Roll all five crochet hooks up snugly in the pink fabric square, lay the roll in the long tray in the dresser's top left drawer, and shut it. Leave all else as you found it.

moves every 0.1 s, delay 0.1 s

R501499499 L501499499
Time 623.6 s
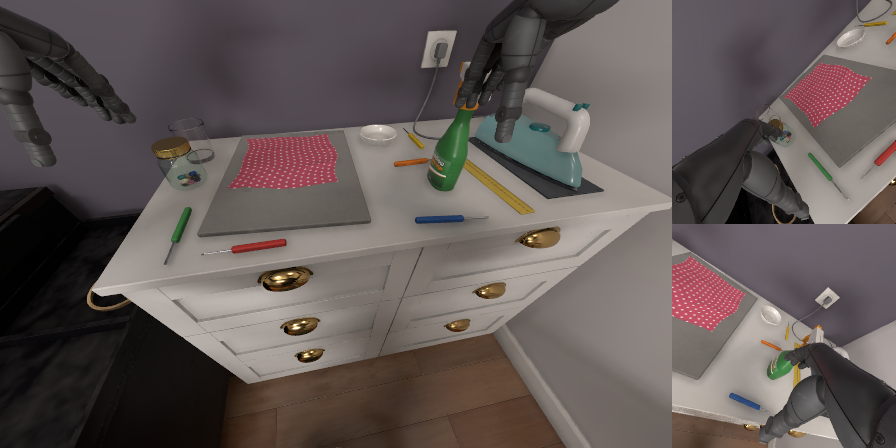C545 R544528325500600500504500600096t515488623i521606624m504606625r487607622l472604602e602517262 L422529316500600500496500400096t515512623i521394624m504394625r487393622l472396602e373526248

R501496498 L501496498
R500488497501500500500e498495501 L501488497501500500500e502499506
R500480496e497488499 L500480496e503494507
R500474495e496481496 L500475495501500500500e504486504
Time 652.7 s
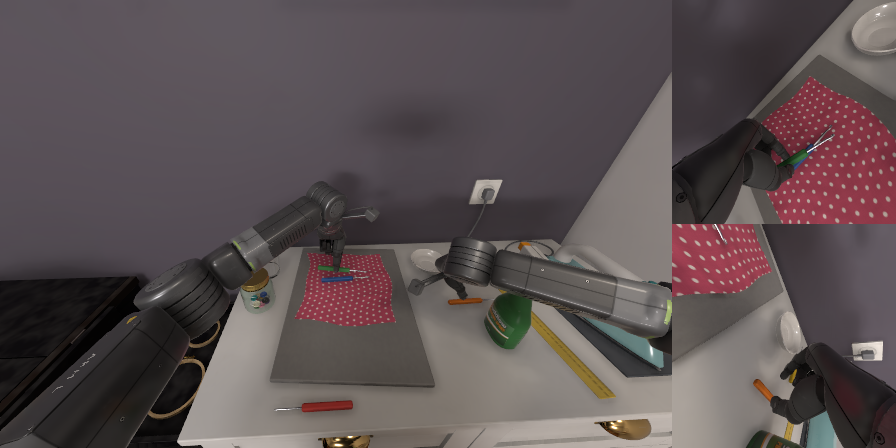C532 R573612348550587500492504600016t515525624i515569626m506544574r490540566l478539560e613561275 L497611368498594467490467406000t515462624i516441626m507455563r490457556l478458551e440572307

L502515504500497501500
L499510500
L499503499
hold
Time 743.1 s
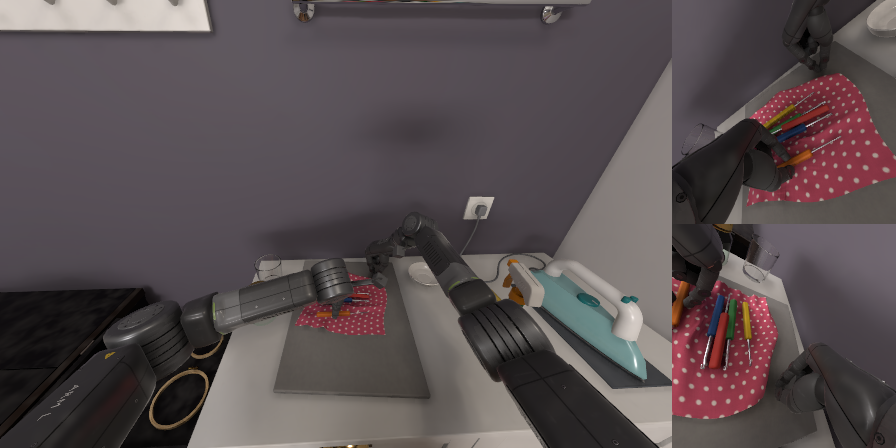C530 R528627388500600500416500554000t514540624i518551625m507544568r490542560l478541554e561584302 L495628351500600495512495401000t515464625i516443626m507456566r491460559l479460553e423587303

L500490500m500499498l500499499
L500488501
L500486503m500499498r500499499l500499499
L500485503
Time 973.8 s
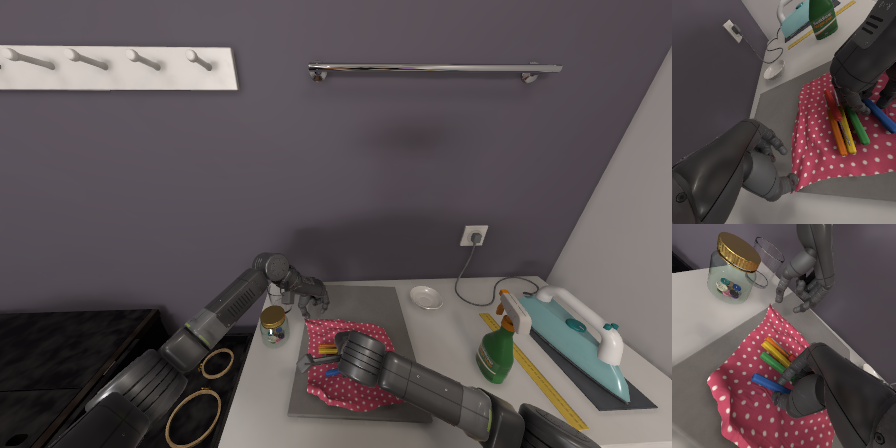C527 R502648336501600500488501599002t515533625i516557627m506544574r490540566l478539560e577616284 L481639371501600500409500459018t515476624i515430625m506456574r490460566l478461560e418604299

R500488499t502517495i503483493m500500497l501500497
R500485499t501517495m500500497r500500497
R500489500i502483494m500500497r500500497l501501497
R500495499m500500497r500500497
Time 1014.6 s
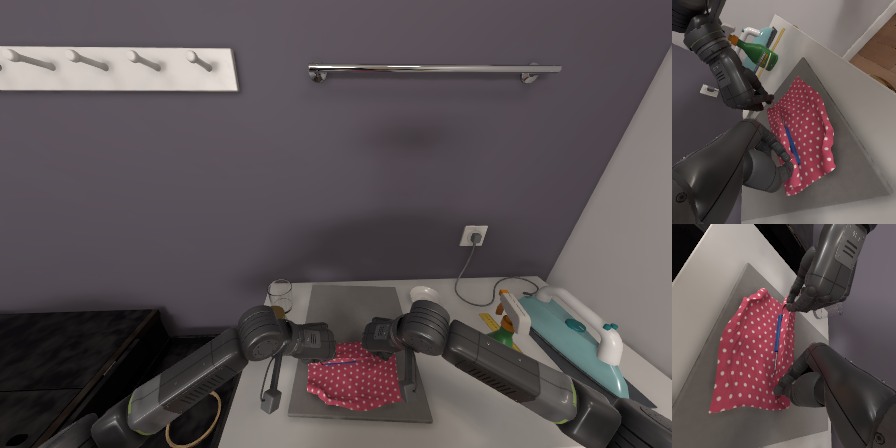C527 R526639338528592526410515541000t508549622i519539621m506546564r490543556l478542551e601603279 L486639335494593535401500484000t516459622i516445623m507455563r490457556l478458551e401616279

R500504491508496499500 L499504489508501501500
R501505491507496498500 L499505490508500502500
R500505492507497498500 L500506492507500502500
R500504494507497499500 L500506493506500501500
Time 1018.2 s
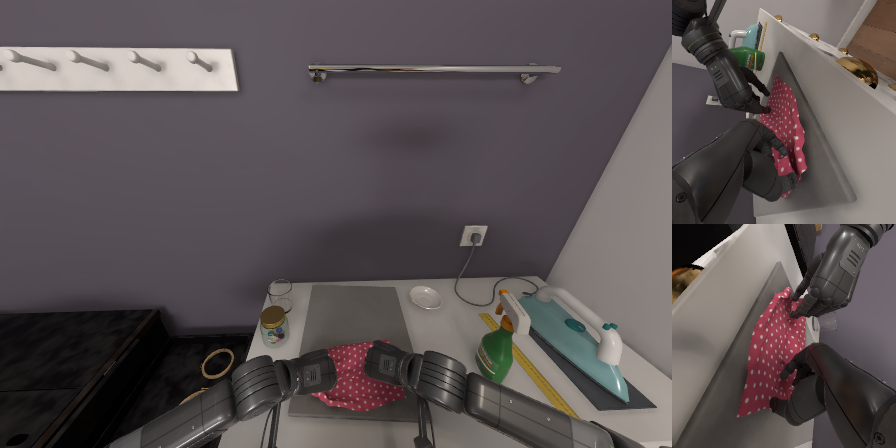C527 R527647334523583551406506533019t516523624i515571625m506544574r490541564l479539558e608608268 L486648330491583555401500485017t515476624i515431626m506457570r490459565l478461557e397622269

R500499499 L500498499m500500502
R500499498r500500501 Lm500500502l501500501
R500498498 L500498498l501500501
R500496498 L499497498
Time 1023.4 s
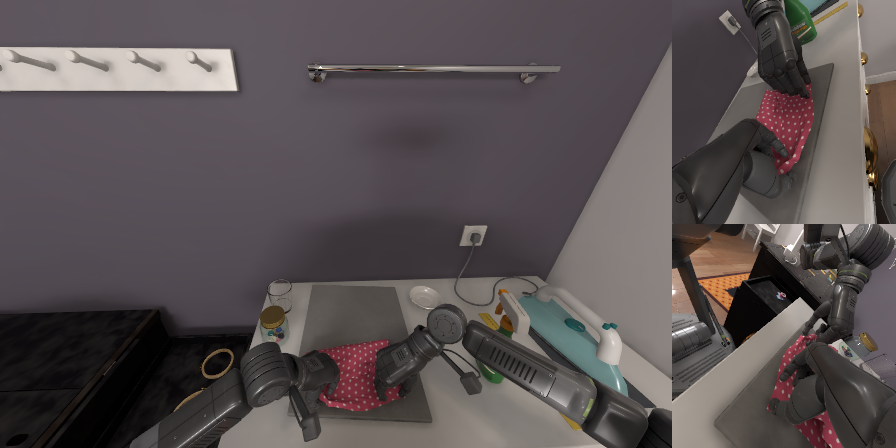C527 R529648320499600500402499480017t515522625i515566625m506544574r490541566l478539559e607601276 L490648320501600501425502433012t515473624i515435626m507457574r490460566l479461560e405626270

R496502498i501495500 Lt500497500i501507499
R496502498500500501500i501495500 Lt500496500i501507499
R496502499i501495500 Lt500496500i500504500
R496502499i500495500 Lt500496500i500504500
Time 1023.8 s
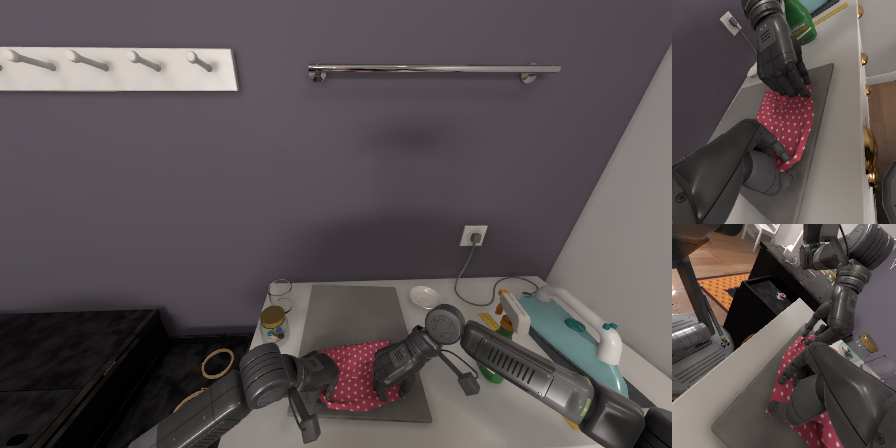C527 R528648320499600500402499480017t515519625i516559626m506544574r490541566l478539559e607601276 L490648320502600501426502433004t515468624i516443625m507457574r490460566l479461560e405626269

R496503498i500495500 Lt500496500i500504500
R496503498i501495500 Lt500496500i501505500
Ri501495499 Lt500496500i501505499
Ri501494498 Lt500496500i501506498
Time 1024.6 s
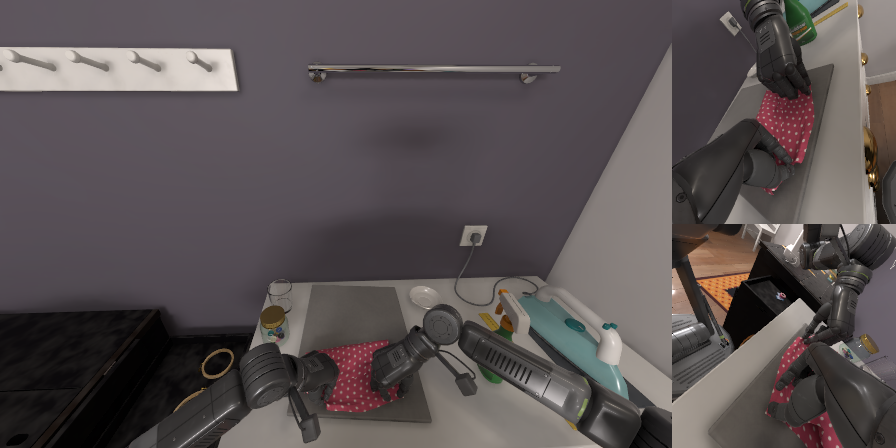C527 R526648320499600500402499480013t515518625i517548625m506544574r490541566l478539559e606601276 L490648320502600501426502433000t515462625i517447626m507457574r490460566l479461560e405626270

R499493500t500509499 L499491501t500492499i500501500
R501489501t501512498i501495498m500500498r500500499l501500499 L498490501t501494498i501507498
R502487501t501516496i502489495m500500497r500500497l501500497 L498488501t501489496i502513496m500500498r500500498l500500498
R501488501t500502500i500502501m500500501r500500501l500500501 L498488501t502483493i503519493m500500497r500500497
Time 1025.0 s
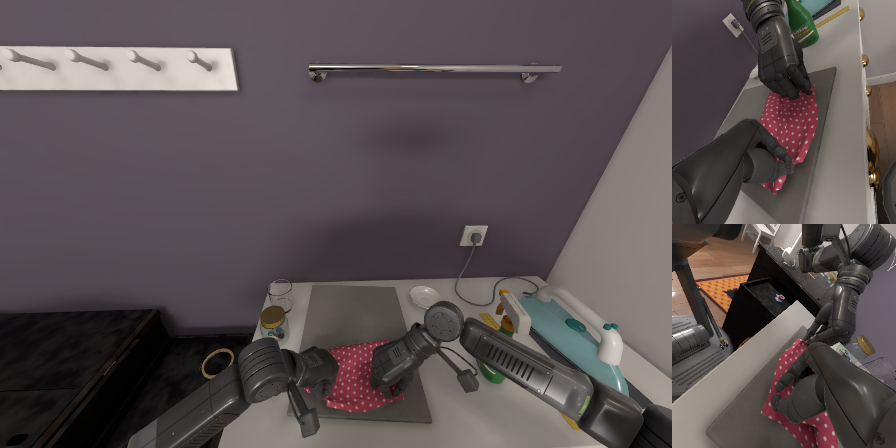C527 R527645320498600500402498480000t516530624i518545623m506544573r490541565l479539559e606600276 L489645320502600501426502433000t514459626i516445626m507457574r490460566l479461560e405625271

R501492501t499502501i499507502m500500502 L499492501t502482493i503519493m500500497l501500497
R500497500r500500502 Lm500500497r500500497
Rt500505501 Lm500500497r500500497l501499498
Rt500505500 Lm500500497l501500498
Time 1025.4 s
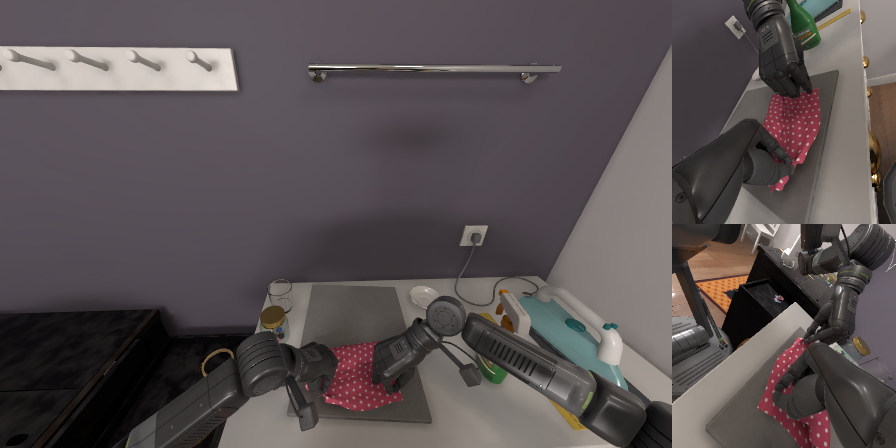C527 R527643321498600499402498480000t515533624i518547624m506544575r490540566l478539560e607599277 L489642321502600501426502433000t515461626i516447626m507456570r490460562l479461556e405624272

Rt500506500 Lm500500497r500500497l500500498
Rt500507499 Lm500500497l500500498
Rt500507499 Lm500500497r500499497l500500498
Rt501504499i500501500 Lm500500497l500499498
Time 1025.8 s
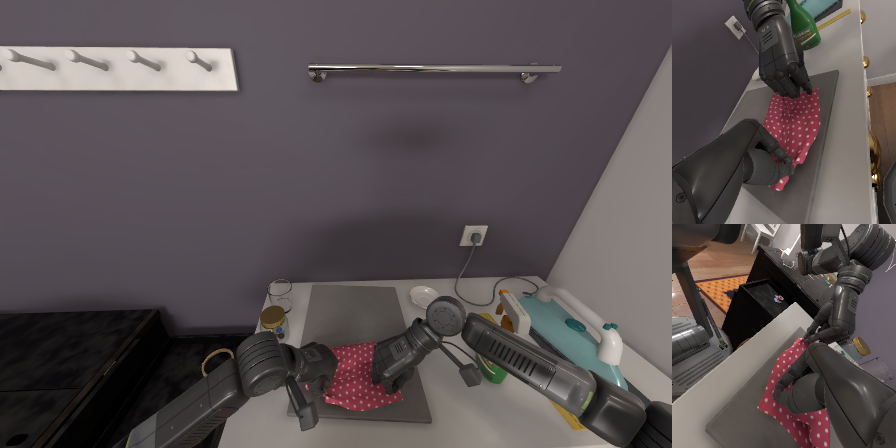C527 R527643321498600499402498480000t515537625i517548625m506544575r490540566l478539560e607599277 L489642321502600501426502433000t515461626i516447626m507456566r490460559l479460554e405624272

Rt501504499m500500499r500500499l500500499 Lm500499498r500499498
Lr500499498l500499499
Rm500500499 Lm500499499l500499499
Rm500500499r500500499 Lr500499499
Lr500498499
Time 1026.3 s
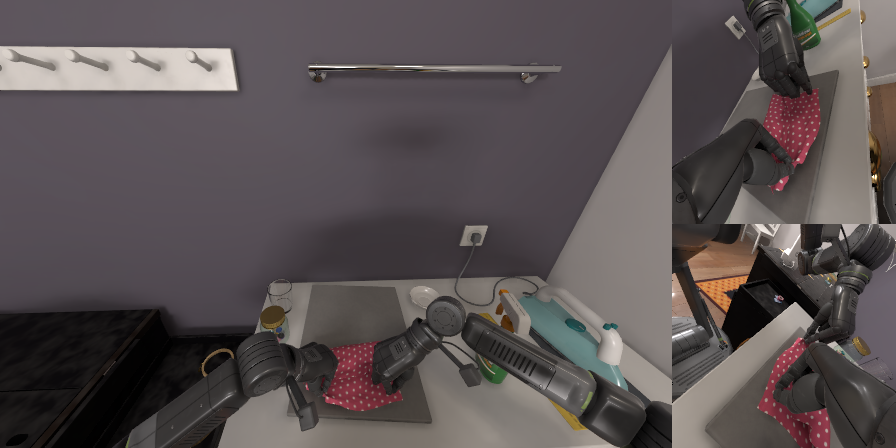C527 R527643321498600499402498480000t515537625i517548625m506544574r490540565l478539559e607599277 L489642321502600501426502433000t515461626i516447626m507455563r490458556l478459551e405624272

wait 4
Rt500503498
Ri500501500
Rt500504499l501500499
Rt501506499i500499500m500500498r500500498l501500498
hold
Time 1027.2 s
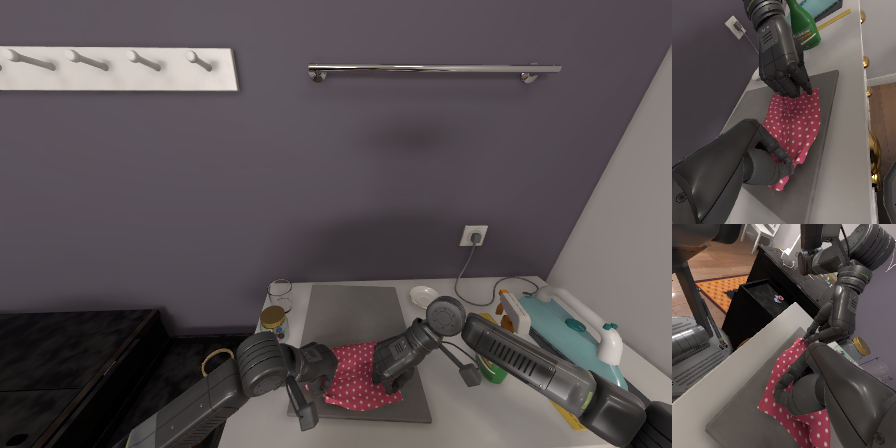C527 R527643321498600499402498480000t515536624i518548624m506544573r490540565l478539559e607599277 L489642321502600501426502433000t515461626i516447626m507455563r490457556l478458551e405624272

R500500499500501499500t500500499i499506501m500500499r500500499
R500501499500502498500t500490500i498518502m500500502r500500502l500500501e501496501
R500503499t500484500i498524501m500500503l500500502
R500503499i499517499r500500502
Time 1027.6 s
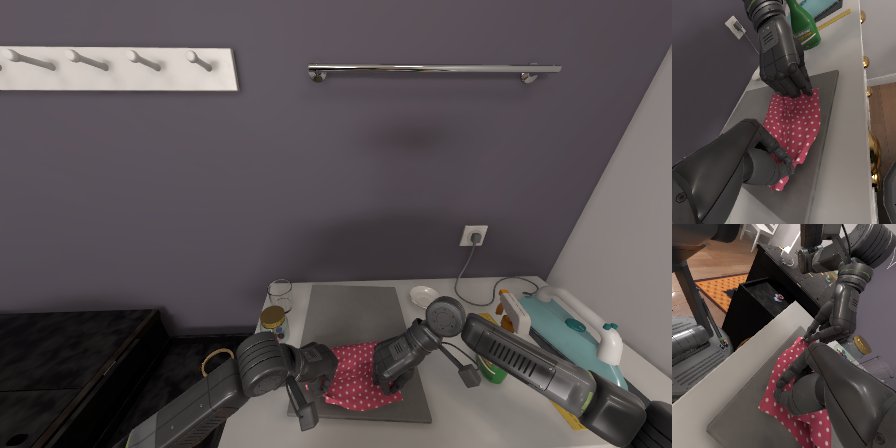C527 R527643320500600499402500481000t515535624i516555626m506544572r490540564l479539557e607599277 L489642321502600501426502433000t515461626i516447626m507455563r490457556l478458551e405624272

R501504498i499507499
R501503498r500500501l500500501
R501503498
R500502498
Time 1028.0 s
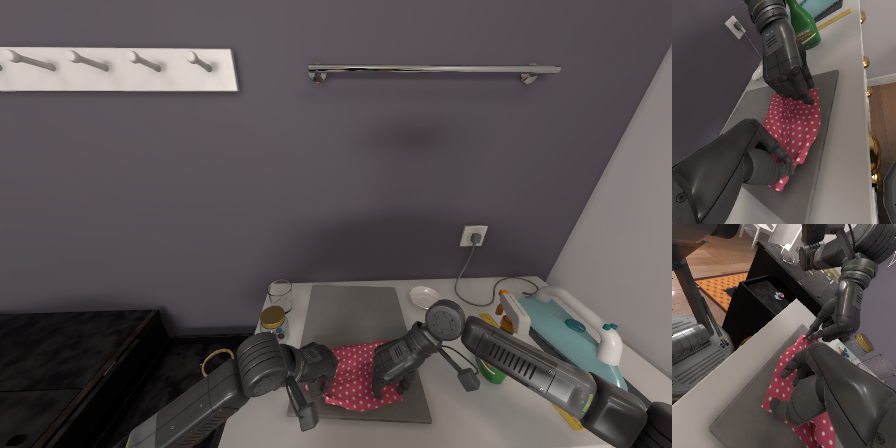C527 R527645320500600499402500481020t515522624i515572626m506544574r490540566l479539559e607599277 L489643321502600501426502433000t515461626i516447626m507455563r490457556l478458551e405625272

R500502499
R500502499
R500504499
R500505499
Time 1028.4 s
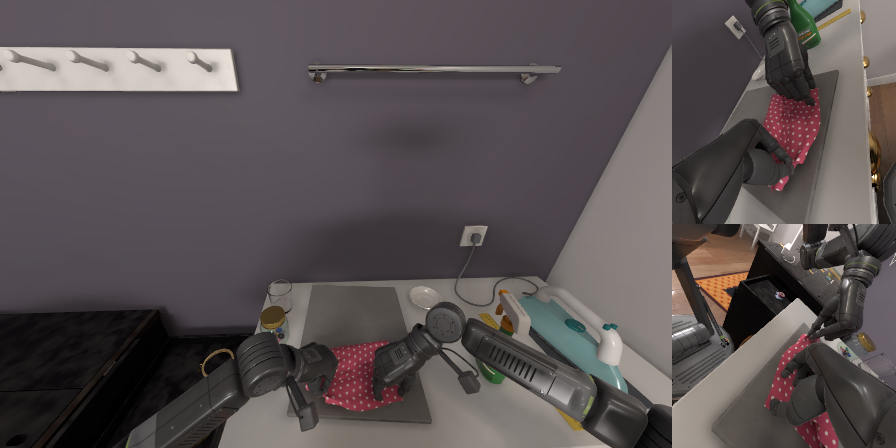C527 R528647320500600499402500481021t515522624i515572626m507544574r490540566l479539560e607600276 L489643321502600501426502433000t515461626i516447626m507455563r490457556l478458551e405625272

R499504499
R499503499
hold
Rt500501500
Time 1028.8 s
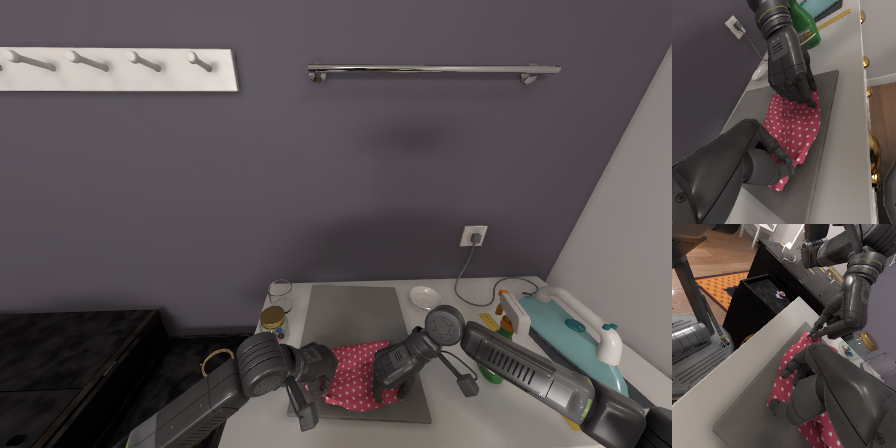C527 R528649320500600500402500481021t515521624i515571626m507544574r490540566l479539560e607600276 L489642321502600501426502433000t515461626i516447626m507455563r490457556l478458551e405625272

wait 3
R499501499t500504500i500496500
R498501499501500500500t500506500i500494500
R497501499i500494500
R498501499t500506500i500493500
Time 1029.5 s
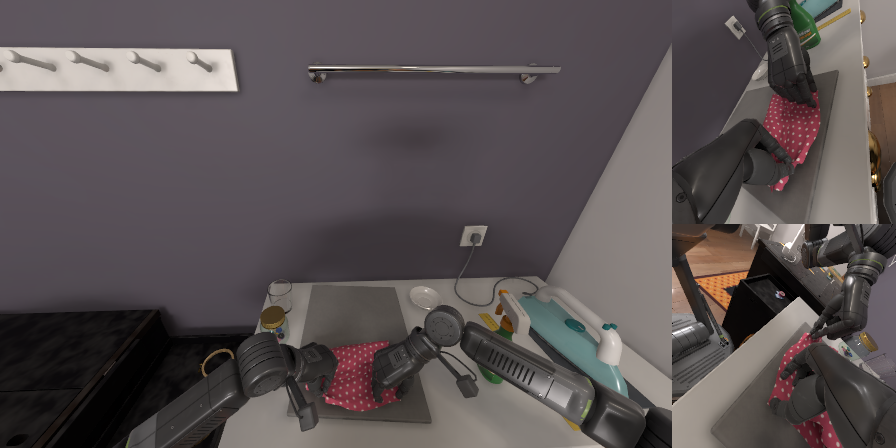C527 R527648320500600500402500481017t515524625i515568626m507544574r490540566l479539560e607600276 L489642321502600501426502433000t515461626i516447626m507455563r490457556l478458551e405625272

R498501499t501505500i501493500
R498502499t500506500i501492500
R498502499t500505499i501492499
R499502499t500506499i501491499
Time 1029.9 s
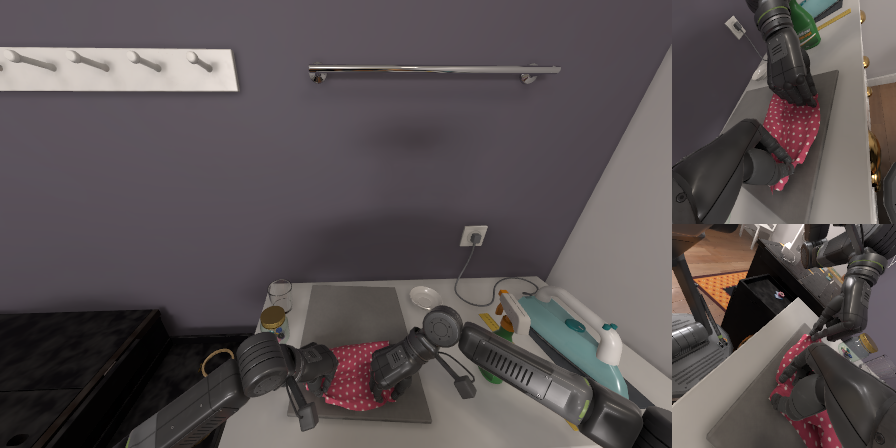C527 R526648320499600500402499481009t515529625i515563626m507544574r490540566l479539560e607601276 L489642321502600501426502433000t515461626i516447626m507455563r490457556l478458551e405625272

R499502499t500505500i501492499
R499502499i501492499
Rt500503500i501492499
R500502499t500505500i501492499
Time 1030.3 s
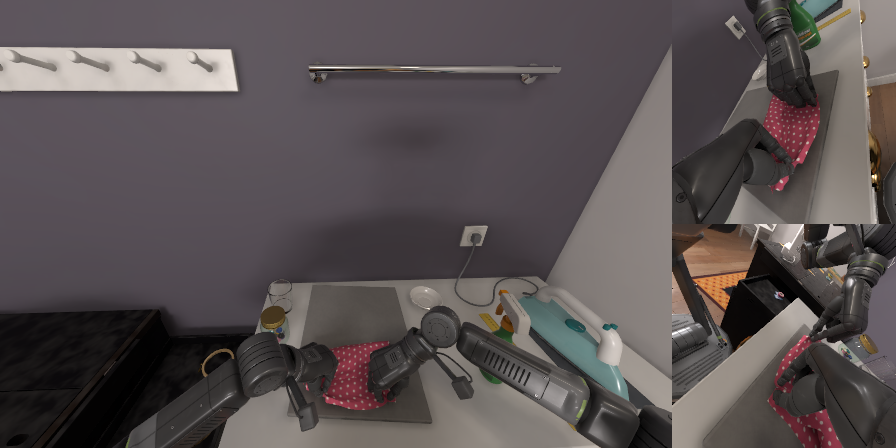C527 R525648320499600501402499481000t515535625i516556626m506544574r490540566l479539560e606601277 L489642321502600501426502433000t515461626i516447626m507455563r490457556l478458551e405625272

Ri501493498
Ri501494499
Rt501507498i501494498r500500499l500500499
Rt501512496i502488496m500500497r500500497l500500497
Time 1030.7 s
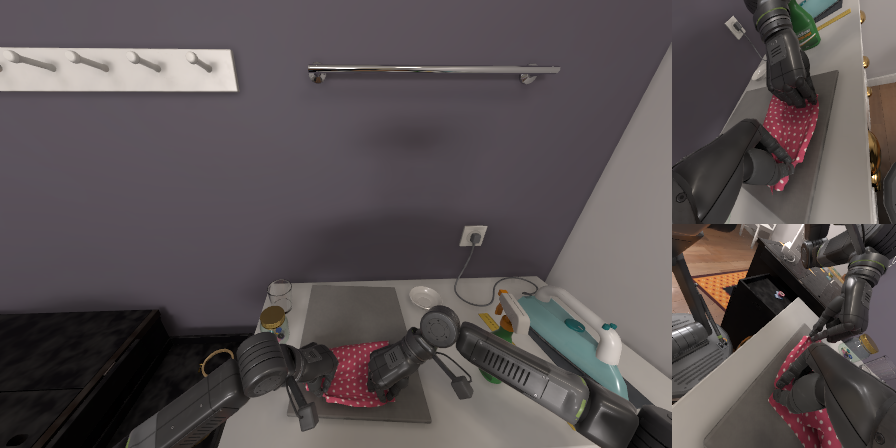C527 R525648320500600501402500481000t515536625i517551626m506544574r490540566l479539560e606601277 L489642321502600501426502433000t515461626i516447626m507455563r490457556l478458551e405625273

Rt502518494i503484493l501500497
Ri503484493m500500497r500500497
Rm500500497r500500497l501501498
Rm500500497l500500498 L499499499
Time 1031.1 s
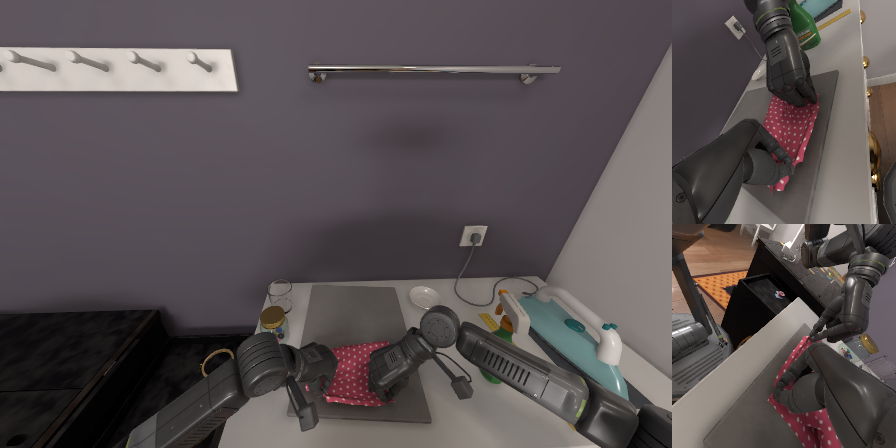C527 R525648320500600501402500481000t515537625i517550625m506544571r490540563l479539557e606601277 L489642321502600501426502433000t515461626i516447626m507455563r490457556l478458551e405625272

Rm500500497r500500497l500500498
Rm500500497l500500498
Rm500500497r500501497l500501498
R499501499m500500497l500501498 L499499500
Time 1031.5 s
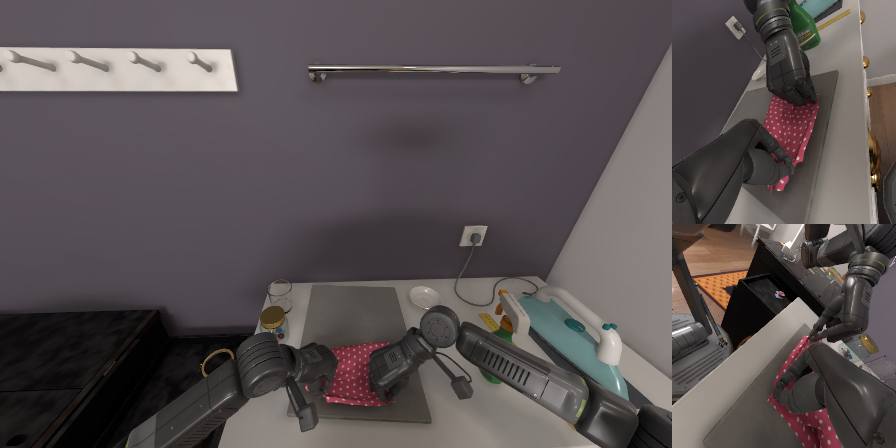C527 R525648320500600501402500481000t515537625i517550625m507544567r490540559l479540554e606601277 L489642321502600501426502433000t515461626i516447626m507455563r490457556l478458551e405625272

R499496499499500499500m500500497r500501498l500501498 L499498500500503500500
R499491500499501499500m500501498 L499496501500506501500
R500487503500504498500m500501498r499501499l500501499 L499494501500508501500
R501487505500506497500r499501499l500501499 L499493501499509501500
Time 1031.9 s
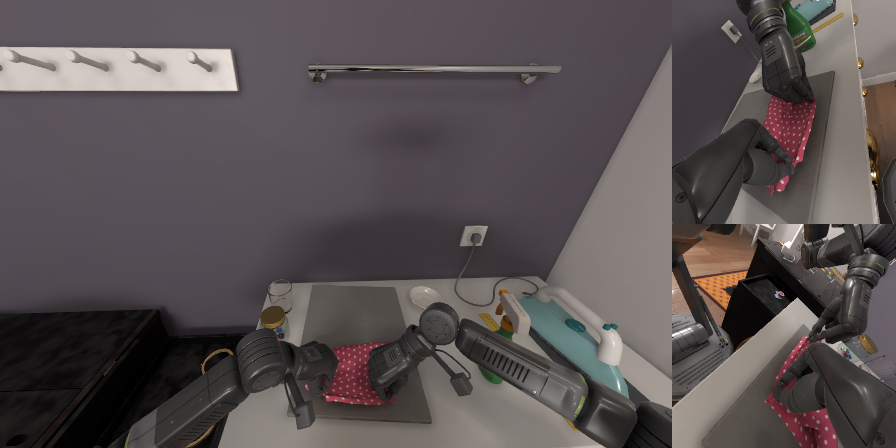C527 R525646320501600500402501483000t515538625i517550625m507545563r490541557l478541552e606600277 L489642321501600501422502438000t515461626i516447626m507455563r490457556l478458551e405624273

R501487506500507497500 L499493501499509501500
R500487506501508497500r500501499 L499493502500509501500
R500489506501507497500t501517494 L499494501500507500500
R501491506500506497500 L499494500500505500500
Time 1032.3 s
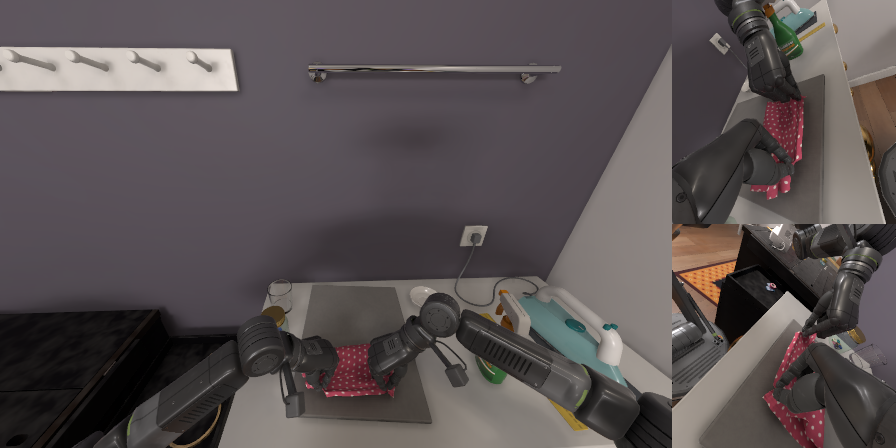C527 R525641322505600500400505493000t515538625i517551625m507545562r490542556l478542551e606598279 L489639322500600501414500449000t515460625i516447626m507455563r490457556l478458551e404621277

R500495503500504499500 L499497500500503500500
R500498500
L499499499
hold
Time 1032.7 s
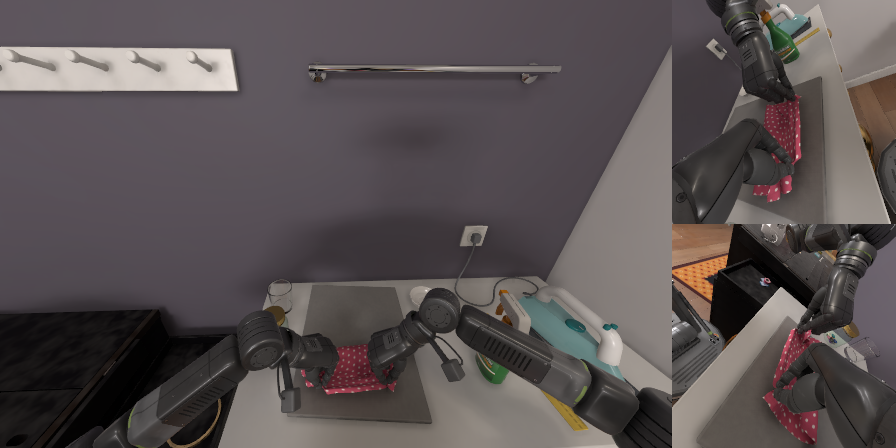C527 R525639324507600500400507498000t515538625i517551625m507545562r490543556l478542551e606597280 L489638322500600500412500452000t515460625i516447626m507455563r490457556l478458551e404620278

hold
hold
hold
R499495503500504498500 L501497502500503500500
R498490506500508497500 L503494505500505500500
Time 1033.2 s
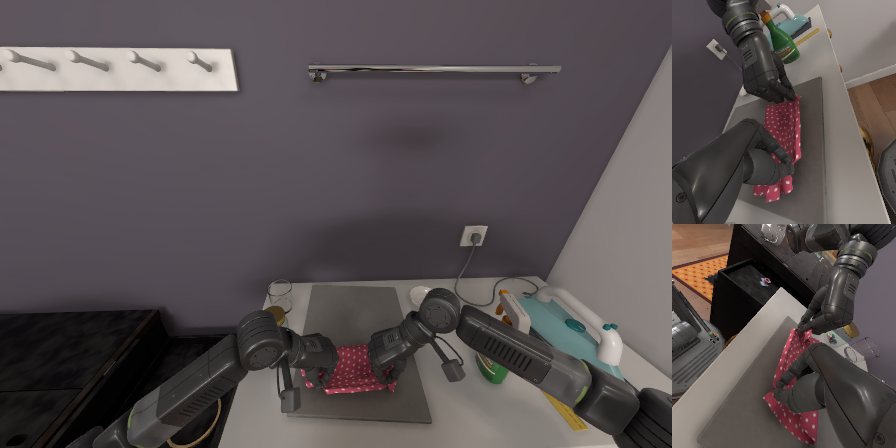C527 R525639324507600500400507499000t515538625i517551625m507545562r490543556l478542551e606597280 L489638322500600500412500452000t515460625i516447626m507455563r490457556l478458551e404620278

R497488509500509497500 L503493508499506500500
R498488510500510497500 L503493508499507500500
R499489511500511497500 L502493509500507500500
R499490512500510497500 L501493509500507500500
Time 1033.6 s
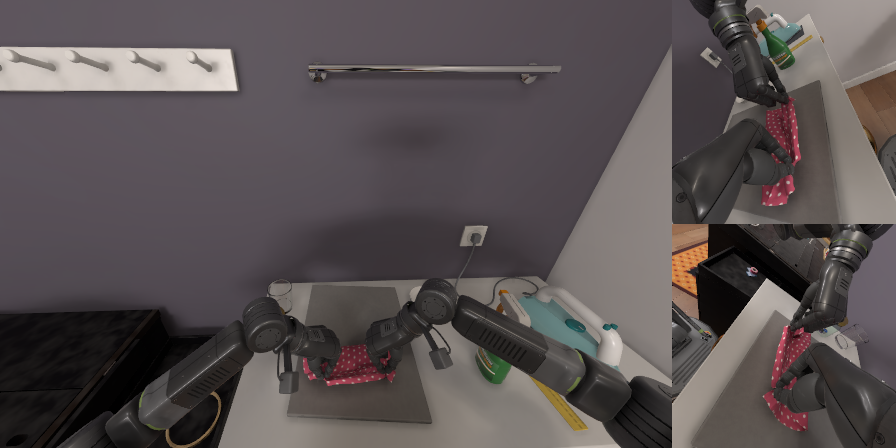C527 R525635328511599498402512513000t515538625i517550625m507545562r490543556l478542551e604595282 L490635326500600499408500461000t515460625i517447626m507455563r490457556l478458551e406617282

R499491512500511497500 L500494510500507500500
R499492513500512497500 L500495510501506500500
R499494513500512498500 L500495510501506500500
R500496514500512498500 L500496510500506500500
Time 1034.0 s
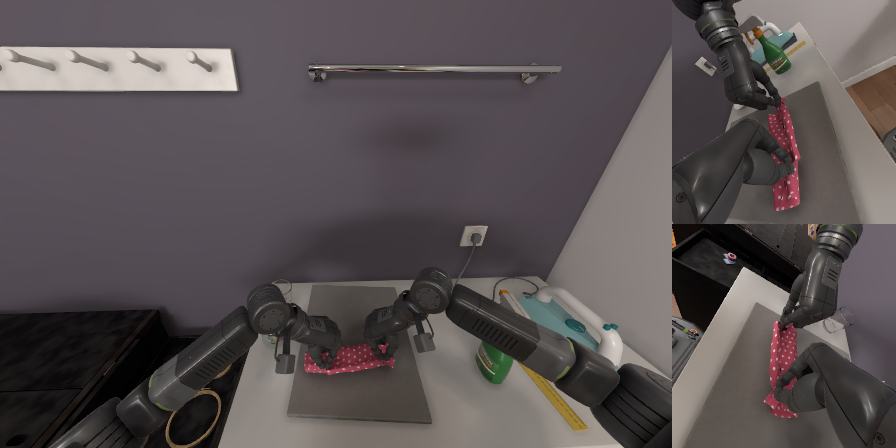C527 R524632334515599495406516529000t515538625i517550625m507545562r490543556l478542551e602592286 L491634330500600500405500470000t515460625i517447626m507455563r490457556l478458551e407615285

R500496512500510498500 L499497509500505500500
R500497508500508499500e497495505 L499498507500504500500
R500498504 L499498504500503500500
hold
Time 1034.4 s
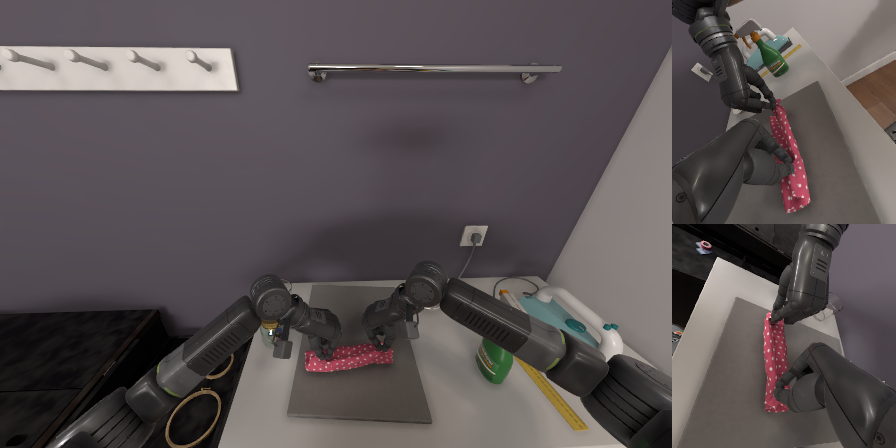C527 R524631338516598493411518542000t515538625i517550625m507545562r490543556l478542551e600591288 L490633334500600500403500477000t514460625i517447626m507455563r490457556l478458551e409613288

hold
L500499499
R500499500 L500500500
R500501505497502500500 L499501505498501499500
R499502511494503501500 L499501509495502499500
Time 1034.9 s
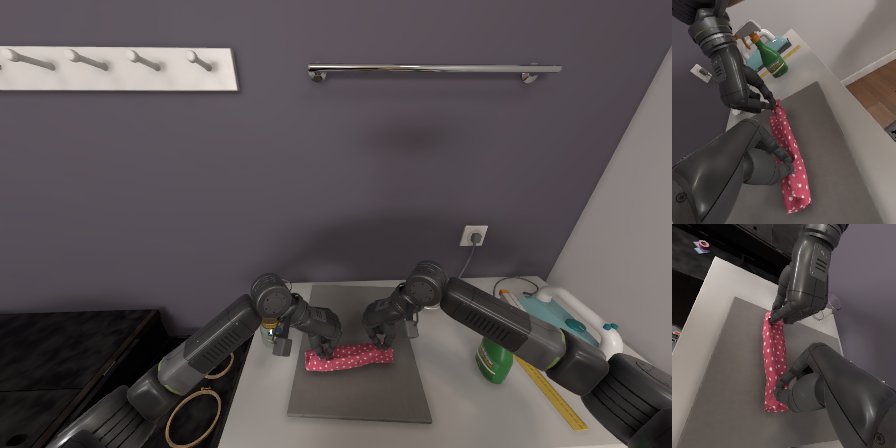C527 R524630339516598493411518542000t515538625i517550625m507545562r490543556l478542551e600590288 L490633335500600500403500478000t514460625i517447626m507455563r490457556l478458551e409612289

R499503514493503502500 L499502512493502499500
R500503514493503503500 L499503513493502498500
R500504513494504503500 L500503512493502498500
R500505512494504502500 L500503511493502499500
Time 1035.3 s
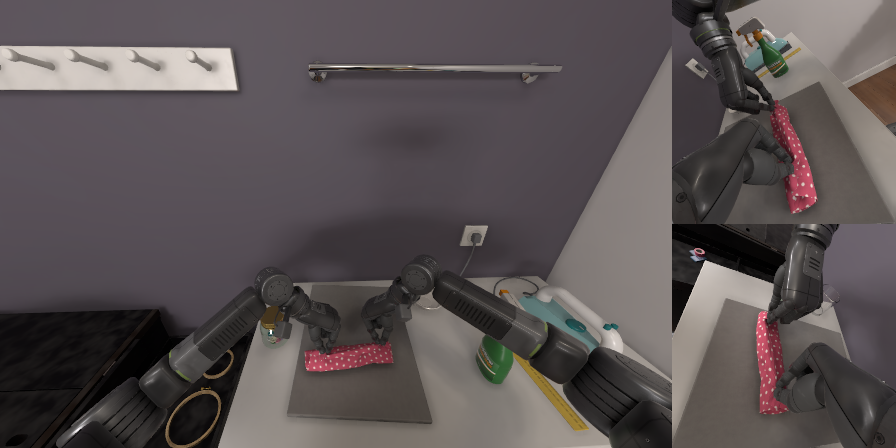C527 R524632344513598482412519544000t515538625i517550625m507545562r490543556l478542551e595591291 L490634339502600490402500480000t514460625i517447626m507455563r490457556l478458551e413611291

R500506512494503502500 L499504511493502499500
R500506512494503502500 L499504510493502499500
R500506511494503502500 L499504509494501499500
R499505509495503502500 L500503508496501499500
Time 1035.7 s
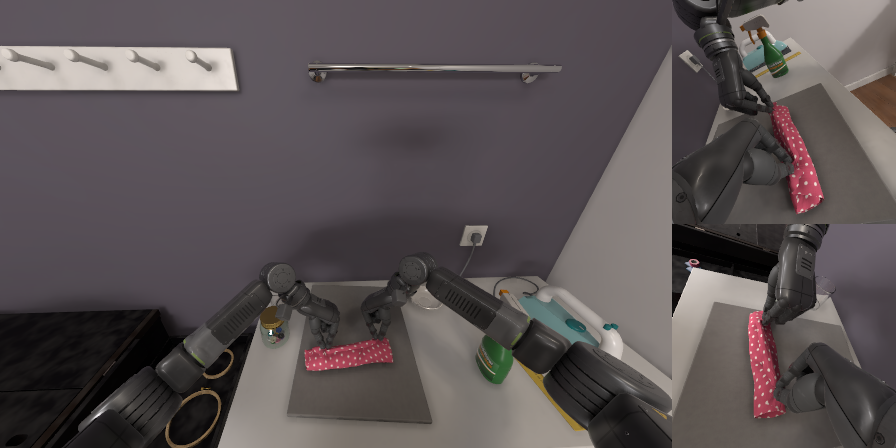C527 R524635349508596472414521547000t515538625i517550625m507545562r490543556l478542551e590592294 L490636344503598479401500483000t514460625i517447626m507455563r490457556l478458551e418609295

R500502505 L499502504497501499500
hold
hold
R500499498500500500500
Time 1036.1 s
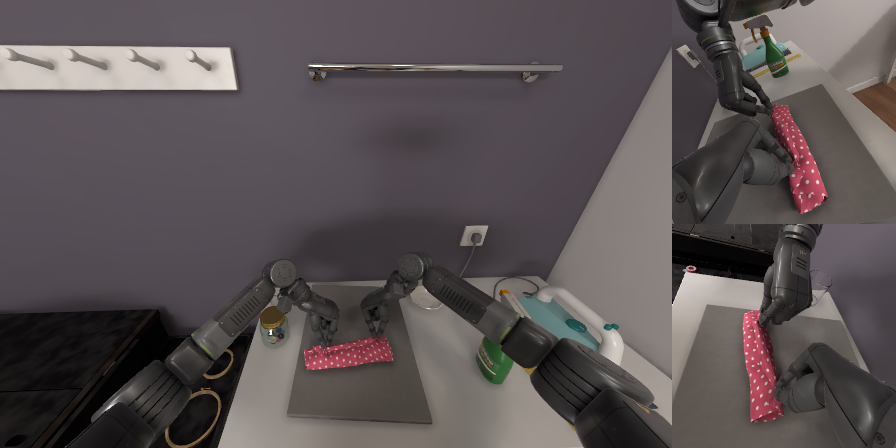C527 R524636352506594468415521548000t515538625i517550625m507545562r490543556l478542551e587592295 L490637346504597474401500485000t514460625i517447626m507455563r490457556l478458551e420608296

R500500500 L500499500
R500503504498500502500 L500502504498500500500
R500505508495501503500 L500504507495500499500
R500507510494501504500 L499506509493500499500
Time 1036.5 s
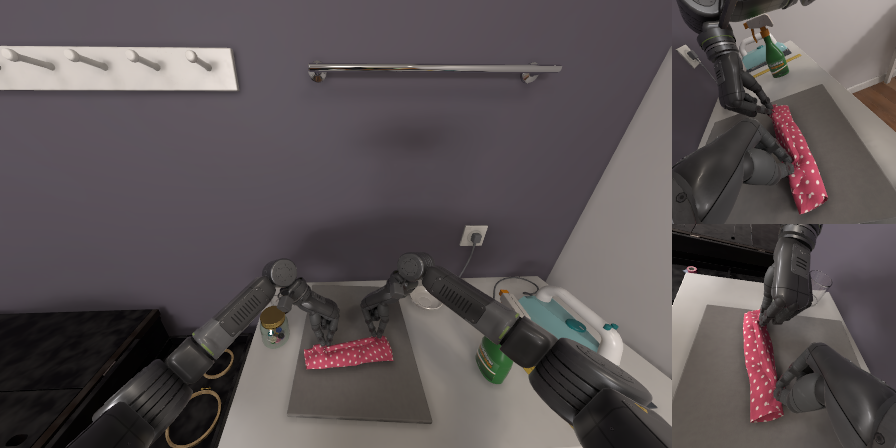C527 R524637353504594467415521548000t515538625i517550625m507545562r490543556l478542551e586592296 L490638347504596473401500485000t514460625i517447626m507455563r490457556l478458551e421608297

R499507509494501504500 L499506509493500499500
R500508508495501504500 L499506508493500499500
R500508507495501505500 L500507506493500499500
R501509507495500506500 L499508506493500499500
